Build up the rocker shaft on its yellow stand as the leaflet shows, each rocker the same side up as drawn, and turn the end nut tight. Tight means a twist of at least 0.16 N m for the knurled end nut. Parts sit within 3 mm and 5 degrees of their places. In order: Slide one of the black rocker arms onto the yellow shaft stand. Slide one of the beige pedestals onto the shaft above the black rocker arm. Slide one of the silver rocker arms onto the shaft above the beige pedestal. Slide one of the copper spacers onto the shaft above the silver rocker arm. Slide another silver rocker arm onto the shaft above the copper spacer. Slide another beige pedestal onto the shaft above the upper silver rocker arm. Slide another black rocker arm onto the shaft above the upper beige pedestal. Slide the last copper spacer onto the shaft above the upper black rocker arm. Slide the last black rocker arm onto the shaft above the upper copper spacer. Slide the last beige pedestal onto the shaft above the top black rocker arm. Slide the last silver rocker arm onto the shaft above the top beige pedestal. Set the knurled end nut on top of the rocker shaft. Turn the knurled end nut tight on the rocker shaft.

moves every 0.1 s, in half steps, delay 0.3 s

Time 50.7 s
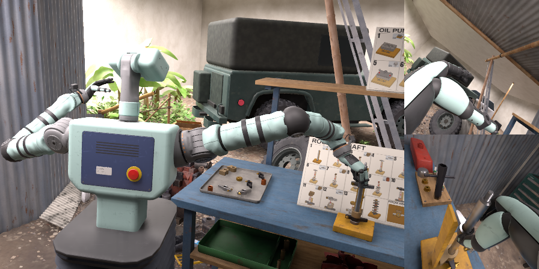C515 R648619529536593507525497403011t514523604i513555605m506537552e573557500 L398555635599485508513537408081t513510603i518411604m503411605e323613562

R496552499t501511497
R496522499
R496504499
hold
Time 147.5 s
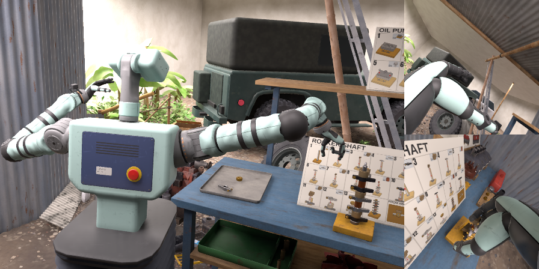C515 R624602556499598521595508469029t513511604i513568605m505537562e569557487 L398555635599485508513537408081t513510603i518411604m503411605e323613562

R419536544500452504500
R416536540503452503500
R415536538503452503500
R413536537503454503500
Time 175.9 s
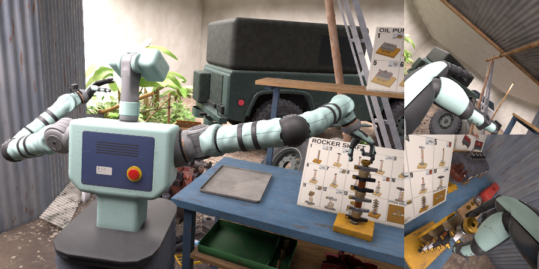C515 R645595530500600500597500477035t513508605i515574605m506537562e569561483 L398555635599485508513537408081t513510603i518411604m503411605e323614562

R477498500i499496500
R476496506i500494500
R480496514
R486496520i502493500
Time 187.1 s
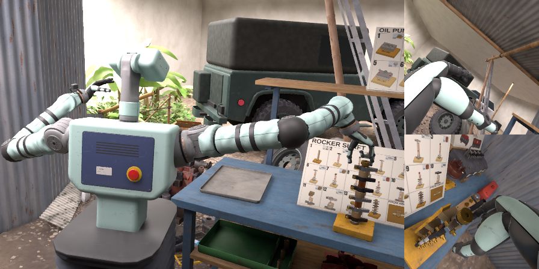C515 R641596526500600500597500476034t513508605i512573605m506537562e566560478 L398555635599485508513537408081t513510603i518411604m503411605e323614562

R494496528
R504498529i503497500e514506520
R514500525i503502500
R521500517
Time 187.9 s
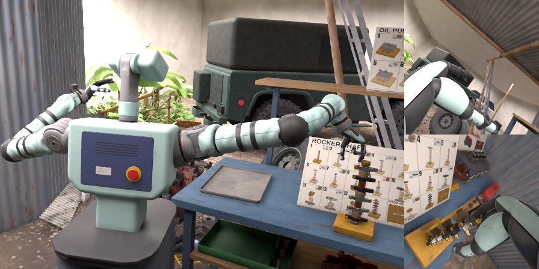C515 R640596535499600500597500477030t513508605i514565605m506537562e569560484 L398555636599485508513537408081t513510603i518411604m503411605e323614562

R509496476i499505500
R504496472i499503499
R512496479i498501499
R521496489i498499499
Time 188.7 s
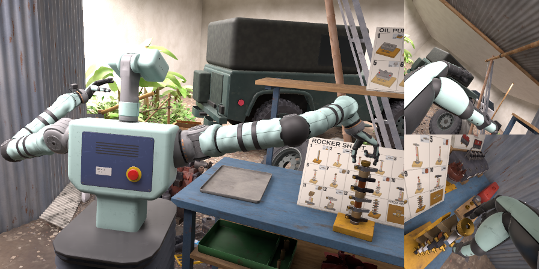C515 R648596529499600500597501477034t513508605i513573605m506537562e569560485 L398555635599485508513537408081t513510603i518411604m503411605e323614562

hold
hold
R484496502
R470496506
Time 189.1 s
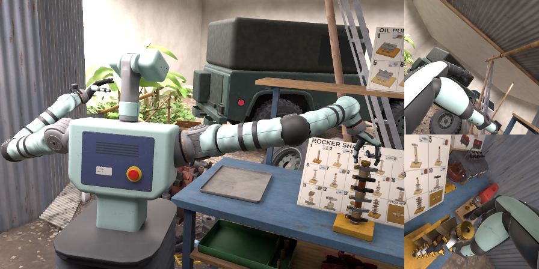C515 R649596529500600500597500477033t513508605i513571605m506537562e569560485 L398555635599485508513537408081t513510603i518411604m503411605e323614562

R474496496e492506482
R482496485
R482496485
R477496487i500495501
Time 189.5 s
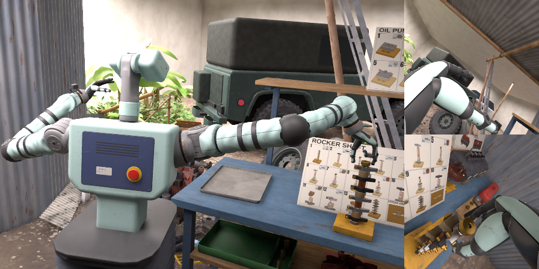C515 R645596529500600500597500477034t513508605i513572605m506537562e568561482 L398555635599485508513537408081t513510603i518411604m503411605e323614562

R476496495i500494501
R475496503
R479496511i501494500
R483496517i502493500
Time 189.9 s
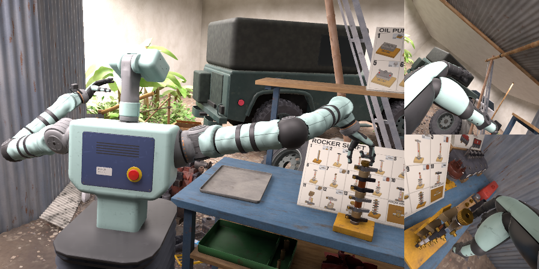C515 R642596527500600500597500477035t513508605i512575605m506537562e566561479 L398555635599485508513537408081t513510603i518411604m503411605e323614562

R489496522
R494498526
R496498528i502500500
R497498529i501503500
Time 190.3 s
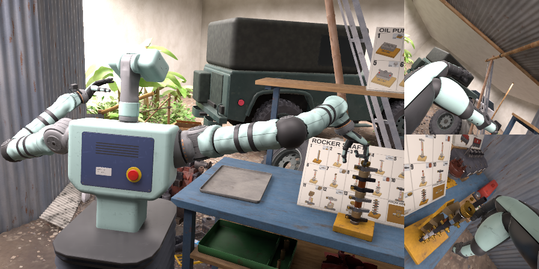C515 R638596528500600500597500476033t513508605i511570605m506537562e565560478 L398555635599485508513537408081t513510603i518411604m503411605e323614562

R511498528i500504500
R530496522i499504500
R544496504e519508533
R548498482
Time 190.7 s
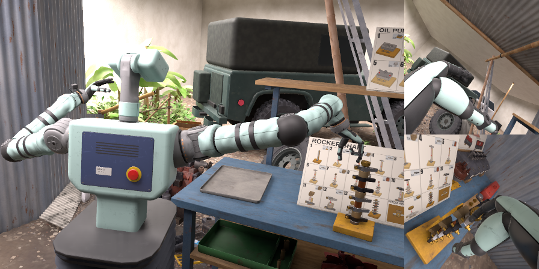C515 R637596536500600500597500477031t513508605i514567605m506537562e568559483 L398555635599485508513537408081t513510603i518411604m503411605e323614562

R537498459
R521496446
R506496464
R499496487
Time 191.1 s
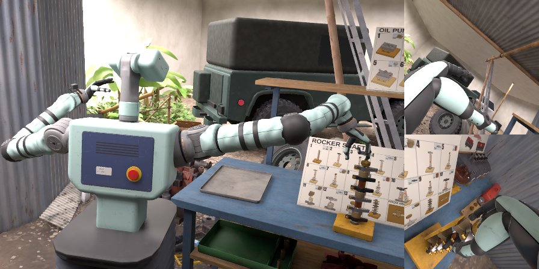C515 R645596536499600500597501477033t513508605i513570605m506537562e571560488 L398555635599485508513537408081t513510603i518411604m503411605e323613562

hold
hold
hold
hold
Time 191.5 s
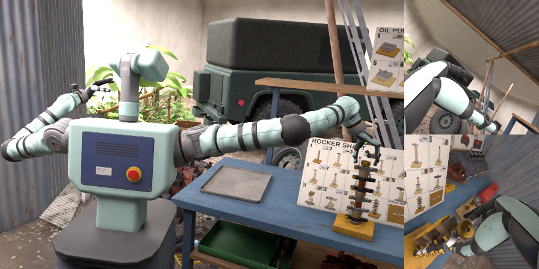C515 R648596529500600500597500477033t513508605i513570605m506537562e569560485 L398555635599485508513537408081t513510603i518411604m503411605e323614562

R498486495500482500500
R499478497500462500500
R499476497501456498500e495514481
R497478497503458499500
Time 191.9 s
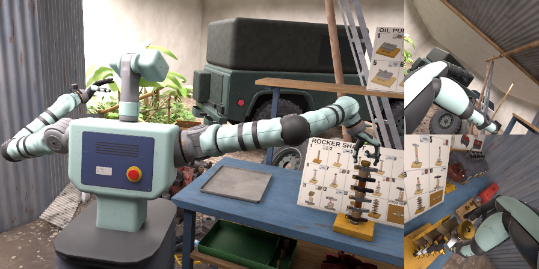C515 R648596529500600500597500477033t513508605i513570605m506537562e569560485 L398555635599485508513537408081t513510603i518411604m503411605e323614562

R499486497502474501500
R499494497500492500500
hold
hold
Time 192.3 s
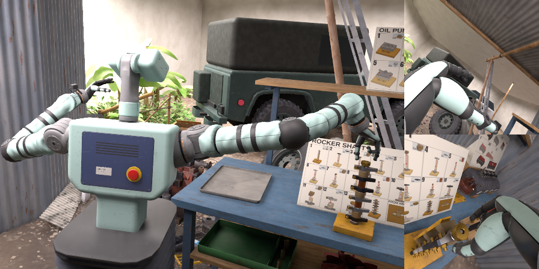C515 R648592529500600500600500508033t513508605i513570605m506537562e568563481 L398555635599485508513537408081t513510603i518411604m503411605e323614562

hold
Rt500498500i501503500m499500503
Rt500492501i503509501m499504519
Rt500486500i504512500m499524537
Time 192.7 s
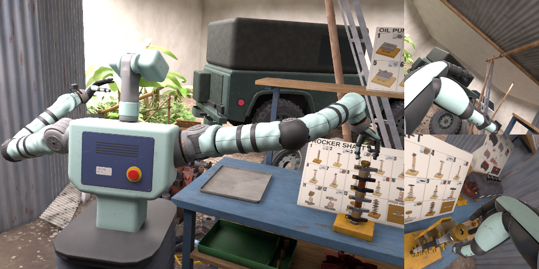C515 R648591529500600500599500511033t513508605i513570605m506537562e568563481 L398555635599485508513537408081t513510603i518411604m503411605e323614562

Rt500484499i505515499m499545538
Ri505511498m499543524
Rm502533507
Rm502516500
hold
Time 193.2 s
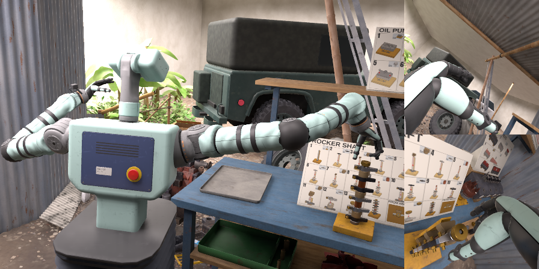C515 R648591529500600500599500511061t513495605i516583606m503556598e568563481 L398555635599485508513537408081t513510603i518411604m503411605e323614562

Rt500499500
R499498497t500509501i500495501m500495500
R499502497i500495501m500495500
R499510497t500506501i500496500m500495500
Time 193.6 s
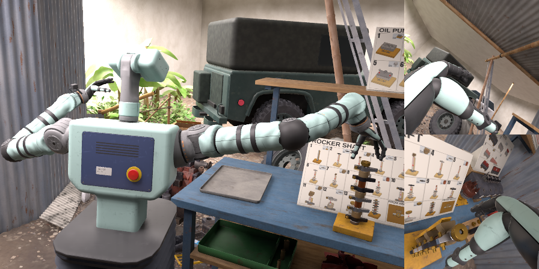C515 R648591529500600500599500511080t513490603i520588605m505589605e568563481 L398555635599485508513537408081t513510603i518411604m503411605e323614562

R499516497i501500499m500495500
R499516497t500501500i501502498m500495500
R499512497m500495500
R499506497t500501499m500495500
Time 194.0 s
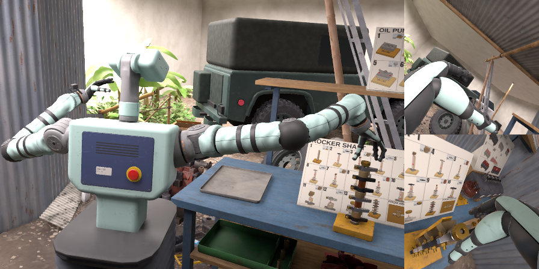C515 R648593529500600500599500511073t513497604i519580607m505584605e568563481 L398555635599485508513537408081t513510603i518411604m503411605e323614562

Rt500503499i500498499m500495500
Rt500505500i500495500m500495500
Rt500505500i500494500m500495500
Rt500506500i500494500m500495500
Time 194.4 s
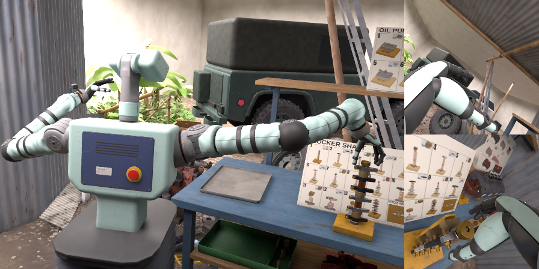C515 R649596529500600500599500511068t513499605i520582605m505578605e568564480 L398555635599485508513537408081t513510603i518411604m503411605e323614562

Rt500505500i500494500m500495500
Rt500505500i500494500m500495500
Rt499505500i500494500m500495500
Rt500505500i500495500m500495500
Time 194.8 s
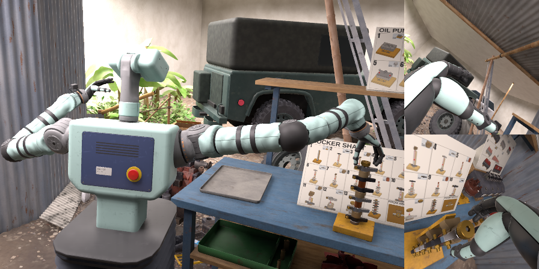C515 R649596529500600500599500511055t513505604i520574605m505572605e568564480 L398555635599485508513537408081t513510603i518411604m503411605e323614562

Rt500505500i500495500m500495500
Rt500504500i500495500m500495500
Rt500504500i500495500m500495500
Rt500504500i500495500m500495500
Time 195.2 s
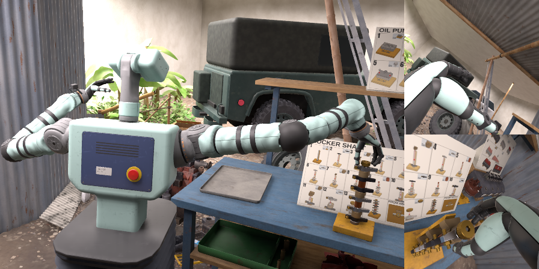C515 R649596529500600500599500511044t513510604i520568605m505566605e568564480 L398555635599485508513537408081t513510603i518411604m503411605e323614562

Rt500504500i500495500m500495500
Rt500504500i500495500m500495500
Rt500504500i500495500m500495500
Rt500504500i500495500m500495500
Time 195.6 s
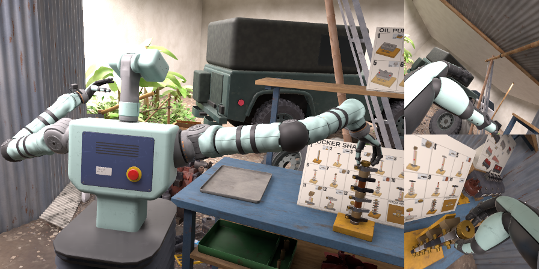C515 R649596529500600500599500511034t513514604i520562605m505560605e568564480 L398555635599485508513537408081t513510603i518411604m503411605e323614562

Rt500504500i500495500m500500499
R496496499t500505500i500501500m500501500
Rt500503499i499499499m500497499
Rt500506499i499496499m500494499
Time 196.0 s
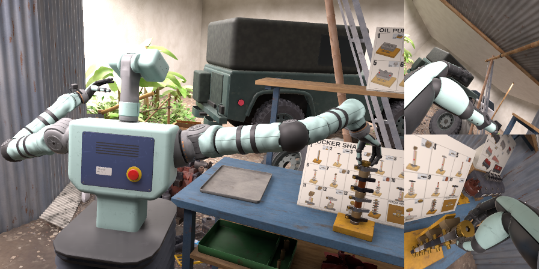C515 R649596529500600500599500511025t513519604i520557605m505556606e568564480 L398555635599485508513537408081t513510603i518411604m503411605e323614562

Rt501509498i499493499m500492498
Ri499493499
Rt501509498
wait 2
R496496499500528500500
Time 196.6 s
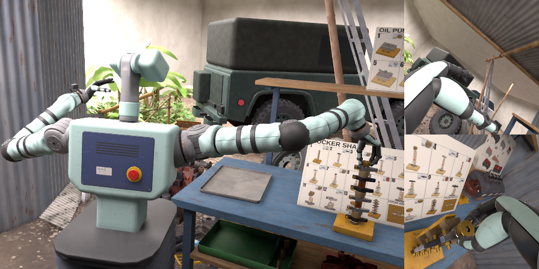C515 R649596529500600500599500511022t513521604i520556606m505555606e568564480 L398555635599485508513537408081t513510603i518411604m503411605e323614562

R496496499500554500500e510486525
R496496499500562500500
R498496499500564500500
R498496499500564500500
R498496499500564500500
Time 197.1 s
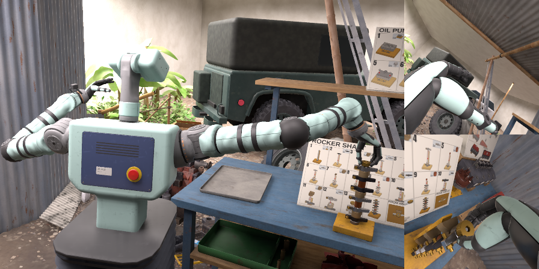C515 R649596528500600500599500485022t513521604i520556606m505555606e569562483 L398555635599485508513537408081t513510603i518411604m503411605e323614562

R498496499498564499500
R498496499498564499500
R498496499498564499500
R498496499500558500500
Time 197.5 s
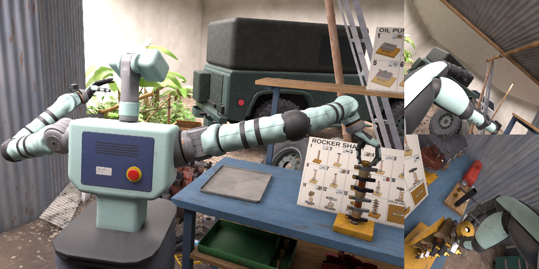C515 R649596528500600500576501435022t512520604i520556605m505554606e573558496 L398555635599485508513537408081t513510603i518411604m503411605e323613562

R498496499500536500500
R498496499498514499500t503511498i500496499
hold
R498496499
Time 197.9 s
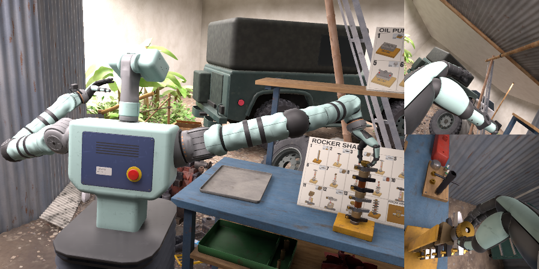C515 R649596528499600500545501411022t511520604i520555605m505555606e576560508 L398555635599485508513537408081t513510603i518411604m503411605e323613562

Rt503508498i499497499m500496498
R498498499t501503500i500499500m500498500
Rt500499500i500501500m500501500
Rt500498500i500501500m500501500
Rt500498500i500502500m500502500
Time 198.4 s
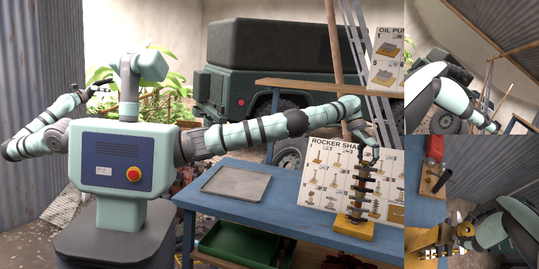C515 R649596529500600500544500410023t512520604i520556605m505555606e576560509 L398555635599485508513537408081t513510603i518411604m503411605e323614562

Rt500497500i500502500m500502500
Rt500495500i500506500m500507500
Ri500507500m500508499
R497496497500494500500t501497500m500506499
R499496497500466500500t501499500i500502500
R499494497502436501500e485490432
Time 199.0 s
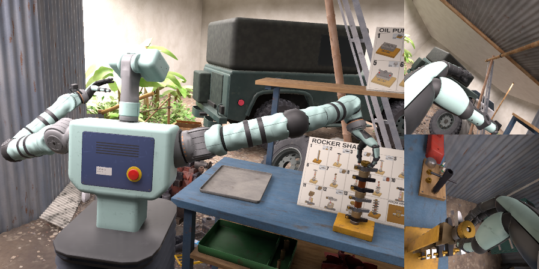C515 R649597529500600500544500410033t512516605i520561606m505561606e576560509 L398555635599485508513537408081t513510603i518411604m503411605e323614562

R497494497502424501500
R497496497502420501500
R497496497502420501500e479510432
R498496499503420499500
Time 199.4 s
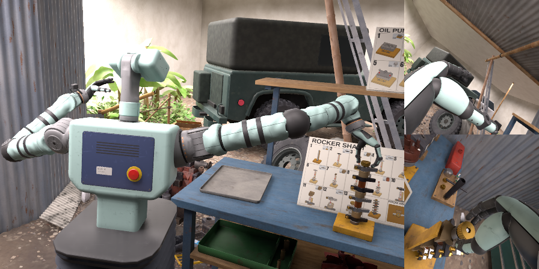C515 R649596529500600499576500435038t512514605i520565606m505565605e573559496 L398555635599485508513537408081t513510603i518411604m503411605e323614562

R498498499503420499500
R499496497502426501500e487524461
R499496497502454501500
hold
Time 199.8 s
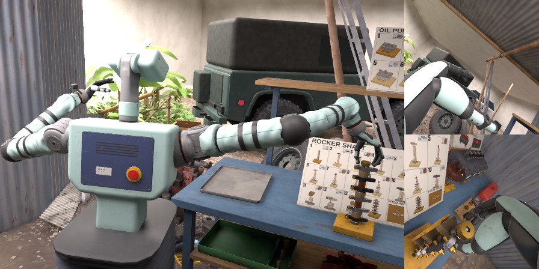C515 R649596529500600499599500483038t512514605i520564606m505565605e570560486 L398555635599485508513537408081t513510603i518411604m503411605e323614562

hold
hold
Rt500504500i500496500m500497500
Rt500506500i500494500m500495500
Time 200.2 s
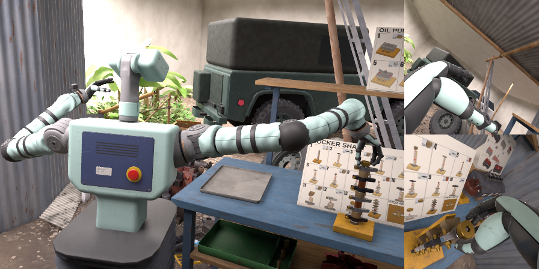C515 R649596529500600500599500511038t512514605i520564606m505565605e568564480 L398555635599485508513537408081t513510603i518411604m503411605e323614562

Ri500494500
Rt500505500i500493500m500495500
Rt500504500i500493500m500495500
Rt500504500i500498499m500495500
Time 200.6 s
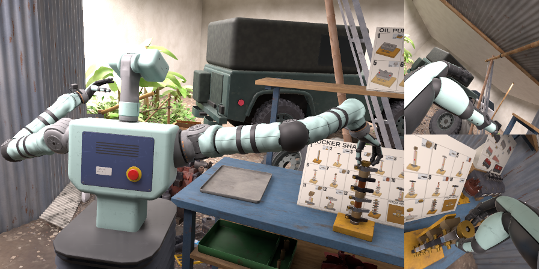C515 R649596529500600500599500511031t512518605i520560606m505562605e568564480 L398555635599485508513537408081t513510603i518411604m503411605e323614562

Rt500499500m500495500
Rt500501500i499497499m500499500
Rt501506499i499493499m500499499
Rt501510498i499492499m500497499
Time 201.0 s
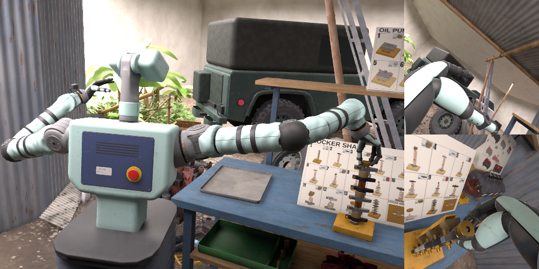C515 R649596529500600500599500511024t512520605i521557605m505556606e568564480 L398555635599485508513537408081t513510603i518411604m503411605e323614562

Rm500497499
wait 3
Rt501509498m500497499
hold
hold
Ri499493498m500496498
hold
Rt501510497
hold
R497496497500504500500i498493498
R497496497500528500500t501511498
R496496499500554500500i498492498
R496496499500564500500
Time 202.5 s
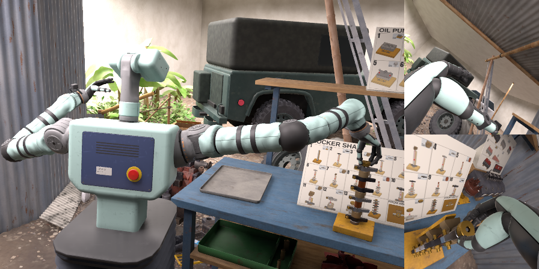C515 R649596529500600500599500511022t512521604i521556606m506556605e568564480 L398555635599485508513537408081t513510603i518411604m503411605e323614562

R498496499498566499500e515486544
R499496497498566499500
R497496497500562500500
R496496499500538500500
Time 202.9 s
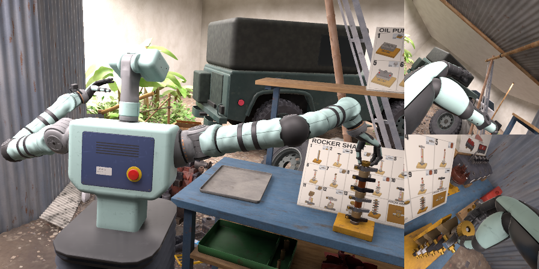C515 R649596529499600500597501477022t512521604i520556606m506556605e569560485 L398555635599485508513537408081t513510603i518411604m503411605e323614562

hold
R497496497t504512497
hold
R497496497498502499500
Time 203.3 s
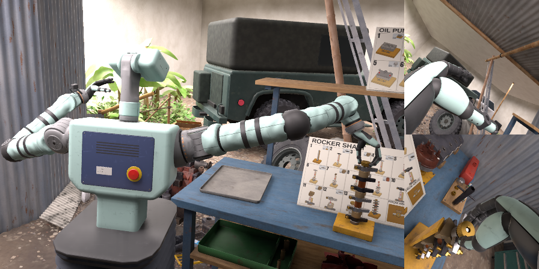C515 R649596529499600500579501439022t510521604i520555606m506556605e572558495 L398555635599485508513537408081t513510603i518411604m503411605e323614562

R497496497500512500500
R499496497500522500500
R498496499500516500500
Rt505512497m499496499
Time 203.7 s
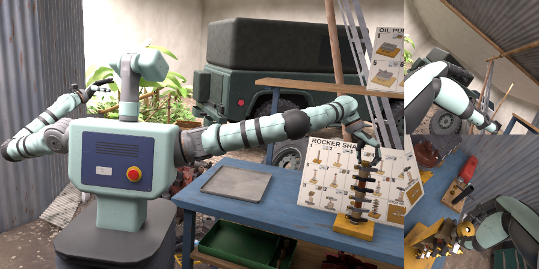C515 R649596529500600500579500439022t511521604i520556606m506556605e572558495 L398555635599485508513537408081t513510603i518411604m503411605e323614562

hold
hold
Rt507515496i499491497m500494498
Rt508525491i498485495m500489496
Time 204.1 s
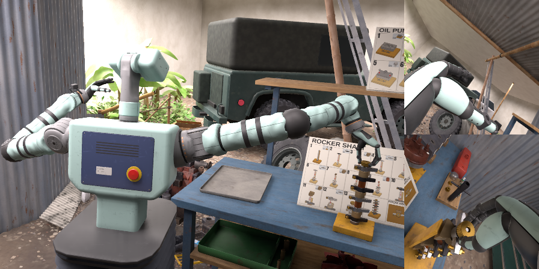C515 R649596529499600500572501431022t510521604i520555606m506556605e573558498 L398555635599485508513537408081t513510603i518411604m503411605e323614562

Rt509534485i497481493m499485493
hold
Rt509534485i496480493m499485494
hold
Rt509534484
hold
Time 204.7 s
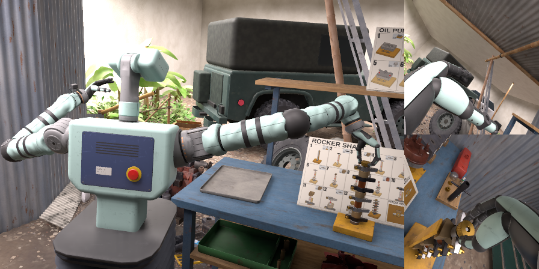C515 R648596529499600500572500431019t511522604i522555606m504554604e573558498 L398555635599485508513537408081t513510603i518411604m503411605e323614562

R500496500500504500500
R500496500500516500500
R500496500500526500500i495479491
R500496500500520500500
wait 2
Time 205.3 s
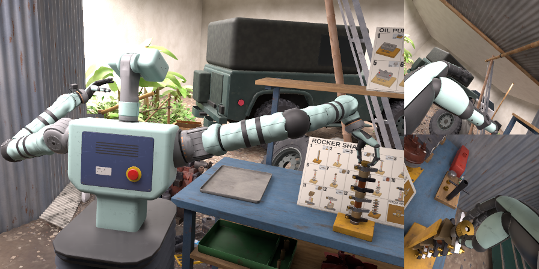C515 R648596529500600500568500427019t510523604i522555606m504554605e574558499 L398555635599485508513537408081t513510603i518411604m503411605e323614562

R501496498500510500500
R501496498500518500500t512534484
R500496500501514498500
hold
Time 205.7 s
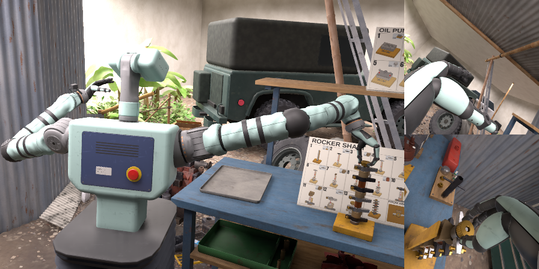C515 R648596529500600500562500421018t509523604i523554606m504554605e574559502 L398555635599485508513537408081t513510603i518411604m503411605e323614562

hold
Rt514534483i493479491
Rt511526490i494483493m500490495
R501498498t504510498i499494499m500496499
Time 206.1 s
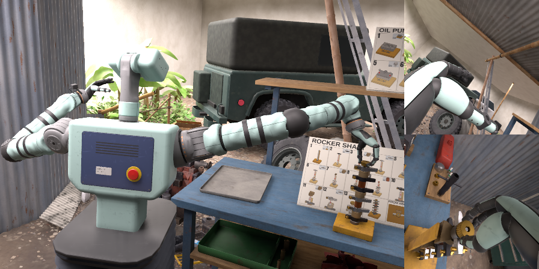C515 R648596529500600500555500416018t508523604i524553605m504553605e575559504 L398555635599485508513537408081t513510603i518411604m503411605e323614562

Rt499500500i503499500m500501500
Rt500499500i502501500
Rt500499500i501501500m500502500
Rt500499500i501502500m500502500
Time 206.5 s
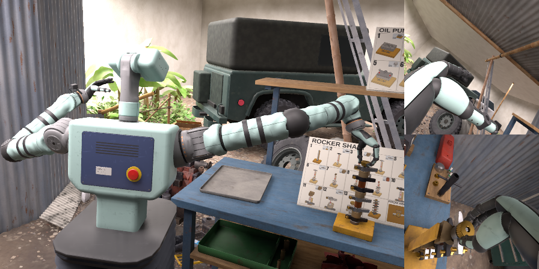C515 R648596529500600500555500416019t509522604i521554606m504553605e575559504 L398555635599485508513537408081t513510603i518411604m503411605e323614562

Rt501496499i500506499m500506500
Rt503492500i498509500m501512500
R497496497500494500500t504493500i498508500m501510500
R497496497500462500500t503497500i497504500m501504500
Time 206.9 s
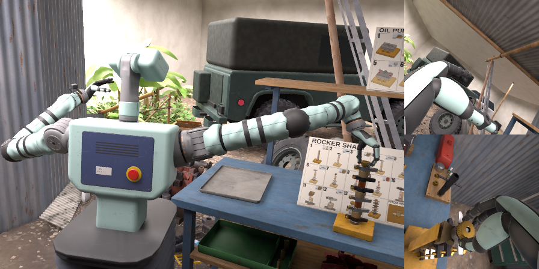C515 R649596529500600500554500416024t508519604i524556606m504557605e575559504 L398555635599485508513537408081t513510603i518411604m503411605e323614562

R499494497500426500500t502500500e482498429
R497494497502412501500
R497496497502416501500
R496496499500448500500
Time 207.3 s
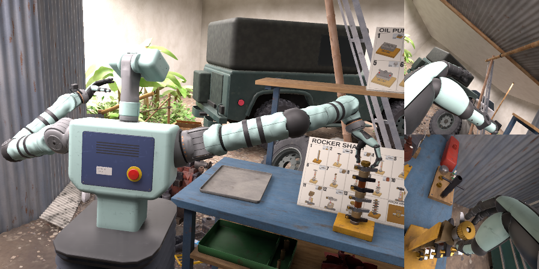C515 R649597529500600500565500424040t511513604i522565606m505566605e574558500 L398555635599485508513537408081t513510603i518411604m503411605e323614562

R498498499502482501500
R500498500
hold
Rt501503500i500497500m500498500
